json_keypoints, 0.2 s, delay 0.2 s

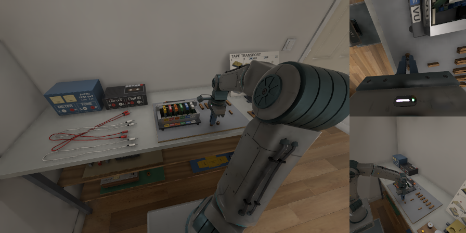R 465 -163 42, 0 0 -100, 100 -8 0, 8. Base. Camera 6 134 504, 75 -14 -65, -19 -98 0
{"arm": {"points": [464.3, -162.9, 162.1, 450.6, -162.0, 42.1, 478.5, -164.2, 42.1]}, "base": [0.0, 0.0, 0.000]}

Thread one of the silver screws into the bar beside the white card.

{"arm": {"points": [464.8, -162.9, 182.0, 454.7, -162.9, 62.0, 474.7, -163.2, 62.0]}}
